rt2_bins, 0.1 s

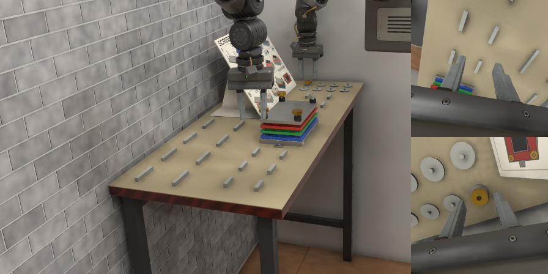R 607 -537 41, 0 0 -100, 100 4 0, 45. L 400 235 142, 0 0 -100, 94 35 0, 44. Base. Camera -280 1343 569, 57 -75 -35, -81 -58 -9

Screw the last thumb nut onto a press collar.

0 128 128 126 128 128 128 151 128 128 128 128 128 128 154 128 128 128
